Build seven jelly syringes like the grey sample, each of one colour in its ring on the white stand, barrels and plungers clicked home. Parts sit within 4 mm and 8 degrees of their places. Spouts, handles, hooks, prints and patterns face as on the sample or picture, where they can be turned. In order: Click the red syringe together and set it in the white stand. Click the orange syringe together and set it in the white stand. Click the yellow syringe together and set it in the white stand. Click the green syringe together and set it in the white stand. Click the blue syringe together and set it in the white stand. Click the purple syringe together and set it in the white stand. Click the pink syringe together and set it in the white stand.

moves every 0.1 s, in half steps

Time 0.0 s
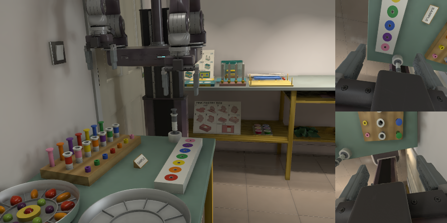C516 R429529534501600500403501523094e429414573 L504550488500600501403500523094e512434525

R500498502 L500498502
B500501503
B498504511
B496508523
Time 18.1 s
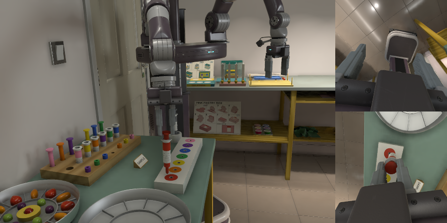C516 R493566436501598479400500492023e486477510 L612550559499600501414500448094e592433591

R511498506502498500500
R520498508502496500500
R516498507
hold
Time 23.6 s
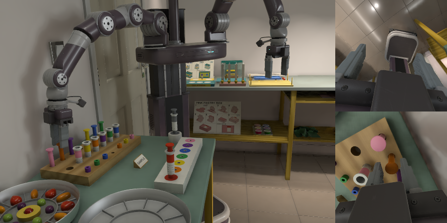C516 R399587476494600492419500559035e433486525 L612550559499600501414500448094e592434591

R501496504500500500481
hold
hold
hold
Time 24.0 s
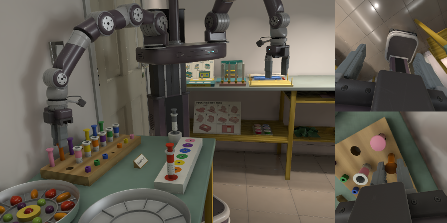C516 R399587476494600492419500559023e433486525 L612550559499600501414500448094e592434591

R500492502
R500466502498500500493
R502438502
R509424502
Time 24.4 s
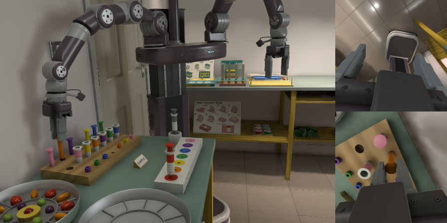C516 R399579476494599491419500559023e433480526 L612550559499600501414500448094e592434591

R522428505502498500500
R543430517502494500500
R561434536502492500500e527400511 Le498500500
R570442556500494498500
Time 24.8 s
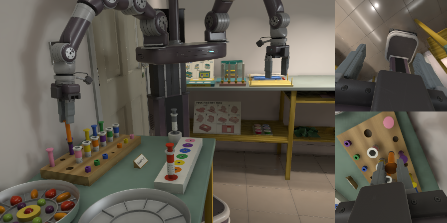C516 R409566481494599491417500555023e438462527 L612550559499600501414500448094e592434591

R569456571500496498500
R566476569502496498500
R563492556502494498500
R550506532502494498500
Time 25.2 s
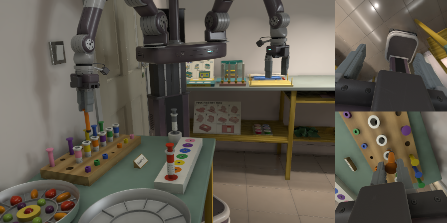C516 R421562494495599491415500553023e444448532 L612550559499600501414500448094e592434591

R533512511502494500500
R517508502
hold
R501498504
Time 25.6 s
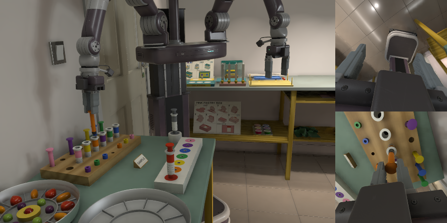C516 R424564494495600492414500551023e446448531 L612550559499600501414500448094e592434591

hold
hold
hold
R500510500
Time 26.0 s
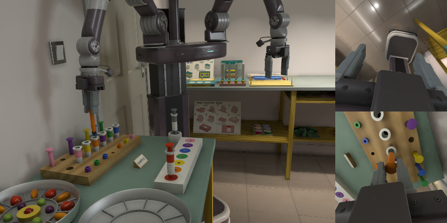C516 R424564494495600492414500551023e446448531 L612550559499600501414500448094e592434591

R500524500
R500542502
R503554503
R500570502498500500500
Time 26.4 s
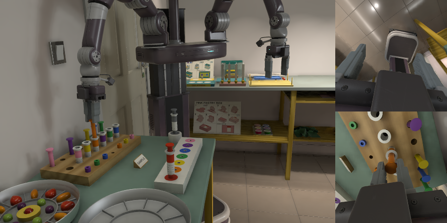C516 R424574494495600492414500551023e444455529 L612550559499600501414500448094e592434591

R500576502
R503568503
R503546503
R503532505
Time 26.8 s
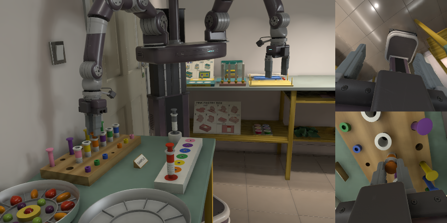C516 R424584493494599491414500551023e442465526 L612550559499600501414500448094e592434591

R504534509
R504536507
hold
hold
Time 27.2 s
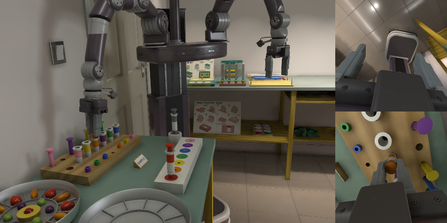C516 R424585493493599489414500551023e442466525 L613550560499600500414499448094e592434591

R503512505
R503486505
R500460502
R502436502
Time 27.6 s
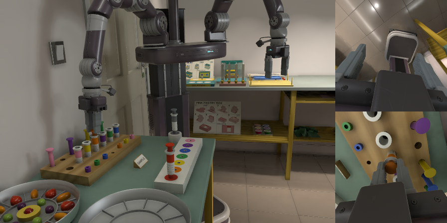C516 R424580493495599491414500551023e443462526 L611550559500600501414500448094e592434591

R517440511500496500500
R536454517498492500500
R557470518500488500500
R571476517500486498500
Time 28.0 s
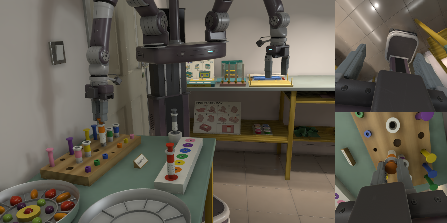C516 R433572496495599490411500546023e448453528 L612550559499600501414500448094e592434591

R572482519500484498500
R563488519500486500500
R546496514500490500500
R529500510500492498500
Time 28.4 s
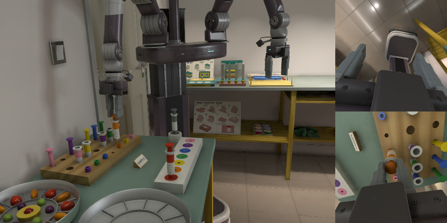C516 R445570499496599490407500537023e455448529 L612550559499600501414500448094e592434591

R514502507500496498500
hold
hold
hold
R500510502
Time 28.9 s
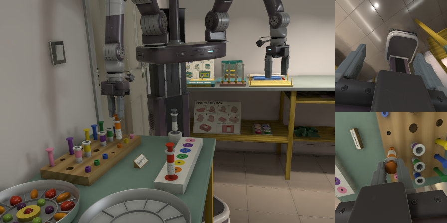C516 R445570499496599490407500536023e456448528 L612550559499600501414500448094e592434591

R500522500
R500526500
R500522502
R501522504
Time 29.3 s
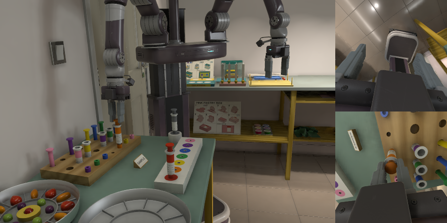C516 R445575499496599490407500536023e455452527 L612550559499600501414500448094e592434591

R503526505
R503534503
R503538503
R503536503
